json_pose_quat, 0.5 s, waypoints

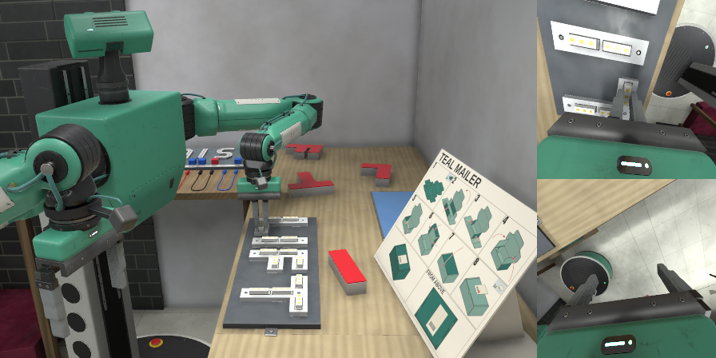R 405 -563 222, 0 0 -100, 0 -100 0, 110. L 381 111 40, 1 0 -100, -96 -29 -1, 11. Base. Camera 862 -1034 606, -35 87 -34, 93 35 -4
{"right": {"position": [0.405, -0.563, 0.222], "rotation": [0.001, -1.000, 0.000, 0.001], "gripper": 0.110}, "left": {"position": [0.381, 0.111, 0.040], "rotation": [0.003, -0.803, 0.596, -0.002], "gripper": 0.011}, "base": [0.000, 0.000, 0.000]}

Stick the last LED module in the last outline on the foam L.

{"right": {"rotation": [0.000, -1.000, 0.000, 0.000]}, "left": {"position": [0.380, 0.112, 0.034], "rotation": [0.002, -0.803, 0.596, -0.001], "gripper": 0.023}}
